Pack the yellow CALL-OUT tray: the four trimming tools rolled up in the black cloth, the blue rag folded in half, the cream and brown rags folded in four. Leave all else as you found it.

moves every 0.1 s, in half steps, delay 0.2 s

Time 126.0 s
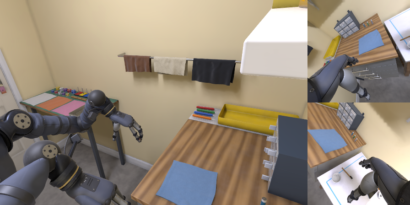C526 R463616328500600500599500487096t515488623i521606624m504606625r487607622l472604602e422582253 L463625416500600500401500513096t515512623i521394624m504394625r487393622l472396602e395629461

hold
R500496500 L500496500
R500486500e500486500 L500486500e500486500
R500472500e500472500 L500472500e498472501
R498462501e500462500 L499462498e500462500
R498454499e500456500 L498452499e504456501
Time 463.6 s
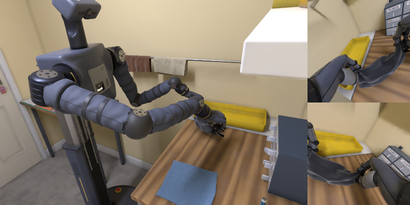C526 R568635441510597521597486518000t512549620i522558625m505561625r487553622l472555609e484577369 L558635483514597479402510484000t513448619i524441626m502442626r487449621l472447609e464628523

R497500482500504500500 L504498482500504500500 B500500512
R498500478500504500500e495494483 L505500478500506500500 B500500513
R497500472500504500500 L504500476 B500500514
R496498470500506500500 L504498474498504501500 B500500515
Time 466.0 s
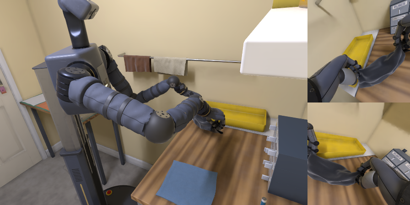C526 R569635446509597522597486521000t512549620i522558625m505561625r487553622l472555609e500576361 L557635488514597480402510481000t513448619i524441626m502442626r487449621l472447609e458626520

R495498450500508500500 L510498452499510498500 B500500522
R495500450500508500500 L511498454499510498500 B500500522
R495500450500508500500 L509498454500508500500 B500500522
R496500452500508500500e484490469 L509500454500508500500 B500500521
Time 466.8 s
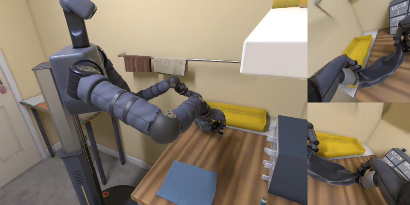C526 R569635445509597522597486521000t512549620i522558625m505561625r487553622l472555609e505574358 L557635487514597480402510481000t513448619i524441626m502442626r487449621l472447609e457623517

R496500460498508501500 L507498463499508498500 B500500516
R496500462498506501500 L505498466499508498500 B500500515
R495498466500506500500 L506500467500506500500 B500500514
R496498468500506500500 L506500469500506500500 B500500513
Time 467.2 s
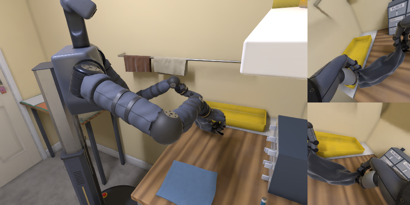C526 R569635444509597521597486520000t512549620i522558625m505561625r487553622l472555609e506574357 L557635486514597480402511482000t513448619i524441626m502442626r487449621l472447609e456622516

R498500469500506500500 L505498472500506500500 B500500511
R497500472500504500500 L506498474500504500500 B500500510
R497500474500504500500 L504498476500504500500 B500500509
R498500478500504500500e492490486 L503498481500504500500 B500500507
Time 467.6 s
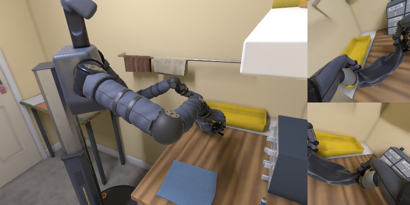C526 R569635443510597521597486519000t512549620i522558625m505561625r487553622l472555609e506573356 L557635485514597480402510483000t513448619i524441626m502442626r487449621l472447609e455621515

R497500482500504500500 L504500482500504500500 B500500506
R498498484 L502500485 B500500504
R498498486500502500500 L501500487498502499500 B500500503
R499498490 L501498489
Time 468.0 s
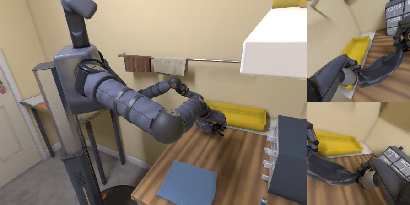C526 R569635441510597521597486519000t512549620i522558625m505561625r487553622l472555609e507572355 L558635484513597480402510483000t513448619i524441626m502442626r487449621l472447609e456620514

R498500492 L500498494500502500500
R498500494500502500500 L501498496
R499500496 L501500496
hold
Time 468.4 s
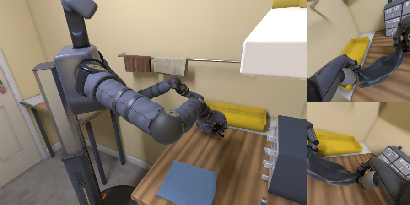C526 R568635440510597521597486518000t512549620i522558625m505561625r487553622l472555609e506571354 L558635482514597479402510484000t513448619i524441626m502442626r487449621l472447609e456620513

hold
hold
R510480506500498500500 L502484506500498500500e510494514
R520464511 L505470511500496500500e518486530
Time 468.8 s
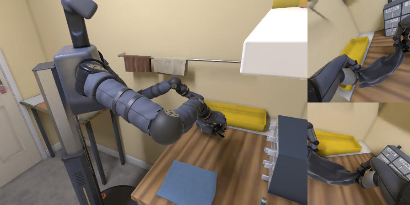C526 R568635439510597521598486517000t512549620i522558625m505561625r487553622l472555609e506571354 L558635482514597479402510484000t513448619i524441626m502442626r487449621l472447609e456619513

R525462516501496498500 L508466514499496498500e522482536
R524470521 L508472514499494498500e519482534
R526478522501496498500 L508478514500492500500e517484527
R529484523501494496500 L508482516499492498500e513486519
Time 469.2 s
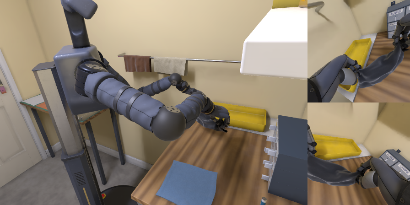C526 R573629442510597522597485519000t512549620i522558625m505561625r487553622l472555609e507569355 L559630484515597479402511482000t513448619i524441626m502442626r487449621l472447609e459617518

R530488527501494496500 L509486518501490498500e509490518
R530490529501494496500 L507488521501488498500e508490516
R531490533501494496500 L508488523499488498500e508490516
R534490535501494496500 L510488522499488498500e508490516
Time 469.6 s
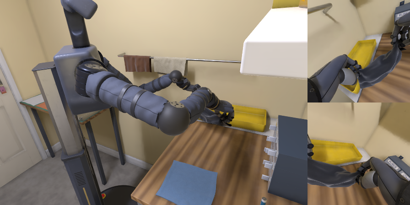C526 R579625448512597523596483523000t512549620i522558625m505561625r487553622l472555609e511568360 L561626488517597481404512474000t513448619i524441626m502442626r487449621l472447609e462614523

R534492535501494498500 L510492522501488498500e508490516
R534494535501494498500 L512492522501488498500e508488514
R532494535501496496500 L512492522499488498500e508488514
R530496536501496496500 L512494524499488498500e508490514
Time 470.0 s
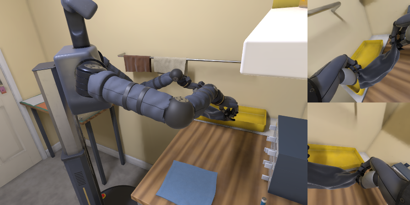C526 R587624455513596524594481527000t512549620i522558625m505561625r487553622l472555609e515568367 L564624493521596483407514466000t513448619i524441626m502442626r487449621l472447609e464612526

R530496536501494496500 L510496524501488498500e506490515
R530498536501494496500 L510498522501488498500e505490513
R529500534501494496500 L511498520501488496500e505492505
R529500534501494496500 L513500519501488496500
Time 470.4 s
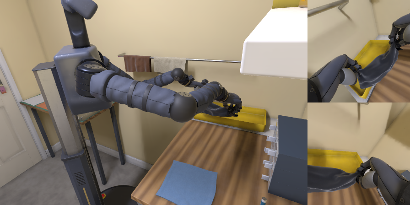C526 R594623463514596525592478531000t512549620i522558625m505561625r487553622l472555609e519569376 L567623498524596485411516457000t513448619i524441626m502442626r487449621l472447609e465609530

R529498534503496497500 L513500517501488498500
R529498534503496497500 L513498517501488498500
R529498534501494496500 L513500517501488498500
R528500536501494496500 L513500517501488498500
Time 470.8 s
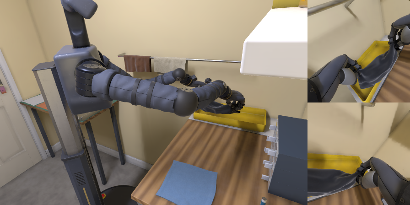C526 R600623471515595527591475534000t512549620i522558625m505561625r487553622l472555609e522569385 L570623502527596489416518450000t513448619i524441626m502442626r487449621l472447609e467608530

R528502536501496496500 L513500517501488498500
R529502534501496496500 L513500517501488498500
R529500534501494496500 L513502517501486498500
R528502536503494495500 L513502517501488498500
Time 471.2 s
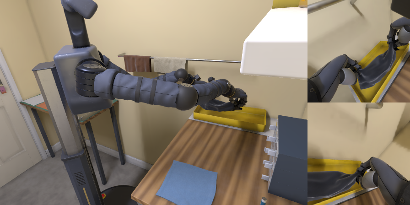C526 R607623479517594529588473538000t512549620i522558625m505561625r487553622l472555609e524569396 L573623506530595492421520442000t513448619i524441626m502441626r487449621l472447609e468607528

R528502536503496497500 L514504515501488498500
R526504535501496498500 L514502515501488498500
R516502523
L501500504499498498500
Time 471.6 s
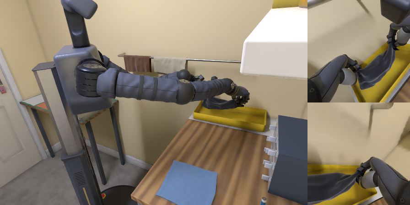C526 R613624487517593531586470541000t512549620i522558625m505561625r487553622l472555609e524570409 L576624510532595496427522435000t513448619i524441626m502441626r487449621l472447609e470606527

hold
hold
hold
hold
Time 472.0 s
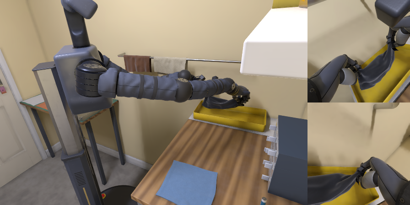C526 R615624489518593531586470542000t512549620i522558625m505561625r487553622l472555609e523571416 L577624511533594496428522434000t513448619i524441626m502441626r487449621l472447609e470605526

L499500502
L499500504
R498498501
hold
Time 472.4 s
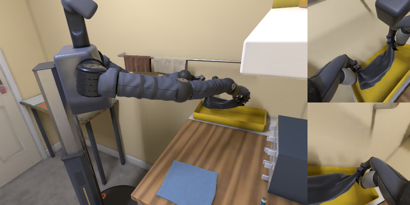C526 R615624489518593531586470542000t512549620i522558625m505561625r487553622l472555609e523571416 L577624511533594496428522434000t513448619i524441626m502441626r487449621l472447609e470605526

hold
R500500500
R500504500 L500502500
R498516501e502514499 L499516498e502514501
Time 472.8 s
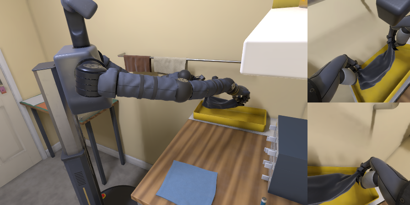C526 R615624489518593531586470542000t512549620i522558625m505561625r487553622l472555609e523571416 L577624511533594496428522434000t513448619i524441626m502441626r487449621l472447609e470605526

R498532501e502530499 L498534499e501532502
R502546499e499542504 L498546501e500542500
R502548501e499544504 L501546502e500542500
R498544501e500544500 L500544500e500542500
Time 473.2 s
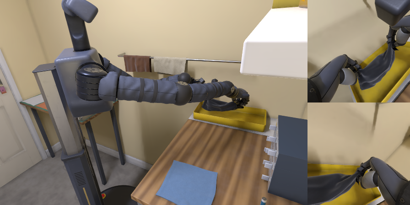C526 R614629489518593531586470542000t512549620i522558625m505561625r487553622l472555609e523575416 L577630511533594496428522434000t513448619i524441626m502441626r487449621l472447609e470609527

R498538501e499540498 L500538500e502538499
R500534500e500536500 L498534499e502538499
R500524500e503532495 L498526499e504536501
R500510500 Le504520501
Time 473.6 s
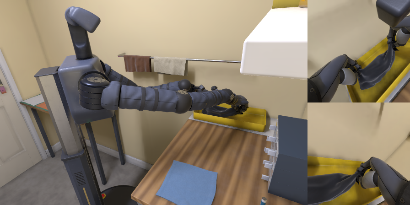C526 R615639489518593531586470542000t512549620i522558625m505561625r487553622l472555609e523584416 L577639511533594496428522434000t513448619i524441626m502441626r487449621l472447609e470618527

hold
hold
hold
hold
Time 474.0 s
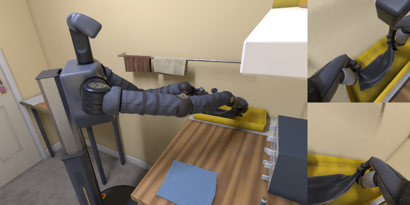C526 R615641489518593531586470542000t512549620i522558625m505561625r487553622l472555609e523588416 L577642511533594496428522434000t513448619i524441626m502441626r487449621l472447609e470623527

hold
hold
hold
hold
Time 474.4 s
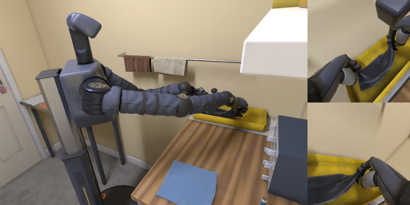C526 R615642489518593531586470542000t512549620i522558625m505561625r487553622l472555609e523588416 L577642511533594496428522434000t513448619i524441626m502441626r487449621l472447609e470623527

hold
hold
hold
hold
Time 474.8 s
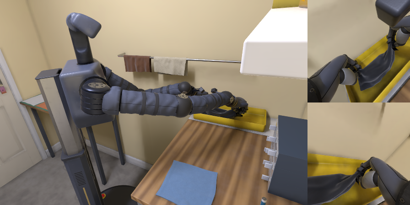C526 R615642489518593531586470542000t512549620i522558625m505561625r487553622l472555609e523588416 L577642511533594496428522434000t513448619i524441626m502441626r487449621l472447609e470623527

hold
hold
hold
hold
hold
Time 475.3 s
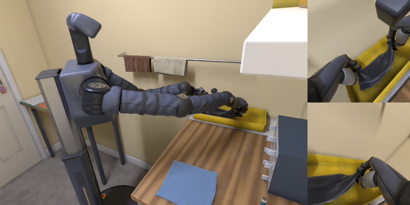C526 R615642489518593531586470542000t512549620i522558625m505561625r487553622l472555609e523589416 L577642511533594496428522434000t513448619i524441626m502441626r487449621l472447609e470623527

hold
hold
hold
hold
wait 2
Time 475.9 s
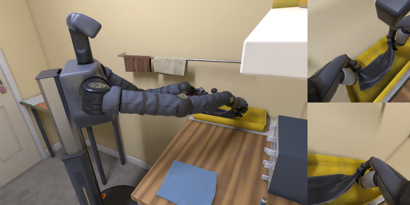C526 R615642489518593531586470542000t512549620i522558625m505561625r487553622l472555609e523589416 L577642511533594496428522434000t513448619i524441626m502441626r487449621l472447609e470623527

hold
hold
hold
hold
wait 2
